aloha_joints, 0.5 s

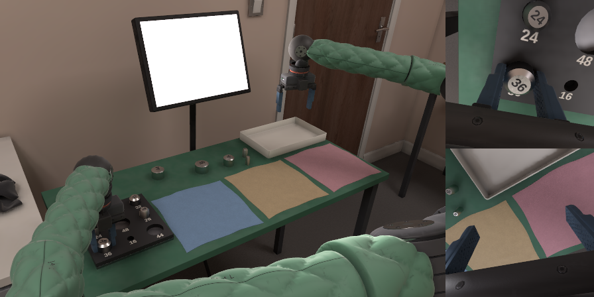R joints 98 18 -87 76 95 -96 58, 893 30 202, 0 0 -100, 0 -100 0, 110. L joints 54 97 -62 108 91 -81 27, 550 725 33, 0 0 -100, 26 -96 0, 35. Torso joints 474. Base. Camera -249 696 727, 83 -29 -48, -31 -95 4
[0.945, 1.701, -1.077, 1.887, 1.597, -1.416, 0.470, 0.32, 1.703, 0.318, -1.521, 1.324, 1.666, -1.684, 1.015, 1.00, 0.474, 0.000, 0.000, 0.000]

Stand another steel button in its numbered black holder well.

[0.947, 1.701, -1.073, 1.885, 1.600, -1.422, 0.469, 0.44, 1.703, 0.318, -1.521, 1.324, 1.666, -1.684, 1.015, 1.00, 0.474, 0.000, 0.000, 0.000]
